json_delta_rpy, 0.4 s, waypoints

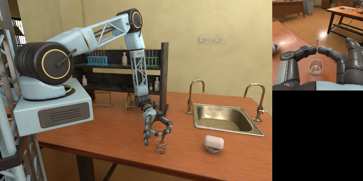R 525 -46 136, -8 -94 -34, -100 9 0, 1, tips 0 -15 157, 30 95 176, 0 10 160, -30 95 176. Camera 82 -606 583, 44 85 -29, 89 -46 -2

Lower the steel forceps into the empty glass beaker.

{"arm": {"position": {"x": 0.7, "y": 7.0, "z": -36.7}, "rotation": {"roll": 0.4, "pitch": -0.1, "yaw": -0.1}, "grip": 0.00, "thumb": {"thumb_x": 0.0, "thumb_y": 3.8, "thumb_z": -1.9}, "index": {"index_x": 0.0, "index_y": 0.6, "index_z": -0.3}, "middle": {"middle_x": 0.0, "middle_y": -7.0, "middle_z": -3.4}}}
